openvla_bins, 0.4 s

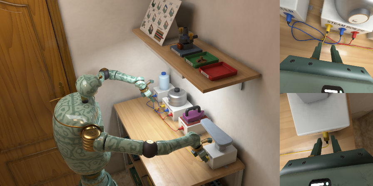R 399 406 1667, 46 68 58, 36 46 -81, 30. L 99 54 2150, 49 66 57, 35 46 -82, 30. Base. Camera 2166, -9 -85 -52

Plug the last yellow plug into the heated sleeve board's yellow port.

83 106 97 128 128 128 71 128 128 128 128 128 128 71 128 128 128
